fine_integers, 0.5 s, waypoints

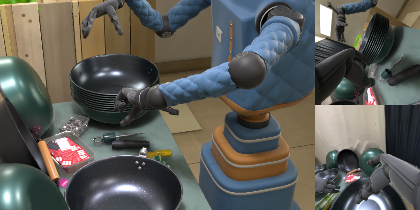R 550 -128 309, 6 76 -64, 99 4 15, 96, tips 17 -13 122, 29 106 124, 6 107 125, -18 107 121. L 548 147 132, 49 -26 -83, 1 96 -29, 44, tips 17 -16 124, 26 -77 125, 6 -77 124, -13 -40 66. Camera 828 1543 1008, -24 -83 -51, -96 27 1
55001,-12784,30852,-16395,-18329,-9141,9600,1682,-1268,12194,2905,10594,12350,560,10698,12462,-1797,10677,12109,54842,14704,13155,-943,26048,-3902,4424,1716,-1642,12382,2629,-7704,12462,560,-7727,12425,-1308,-3991,6649

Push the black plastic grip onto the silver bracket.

55012,-12740,30841,-16396,-18331,-9135,9600,1682,-1267,12195,2905,10594,12350,560,10698,12462,-1797,10677,12109,52840,15149,9448,2033,26185,-2062,4432,1714,-1578,12392,2624,-7659,12465,560,-7712,12436,-1289,-4023,6640
